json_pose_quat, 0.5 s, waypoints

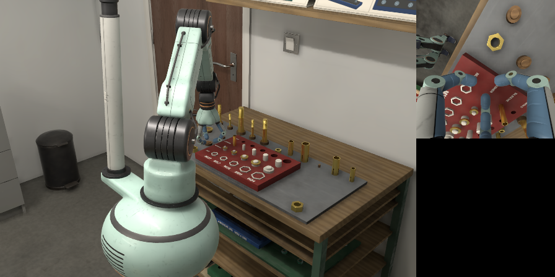R 398 324 890, 1 0 -100, 99 11 1, 35, tips 0 -25 132, 22 13 133, -22 13 132. Base. Camera -627 -891 1681, 58 69 -44, 76 -65 -3
{"arm": {"position": [0.398, 0.324, 0.890], "rotation": [0.003, 0.668, 0.744, 0.001], "gripper": 0.035, "thumb": [0.000, -0.025, 0.132], "index": [0.022, 0.013, 0.133], "middle": [-0.022, 0.013, 0.132]}, "base": [0.000, 0.000, 0.000]}

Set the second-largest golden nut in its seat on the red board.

{"arm": {"position": [0.374, 0.390, 0.864], "rotation": [0.001, 0.643, 0.766, 0.004]}}
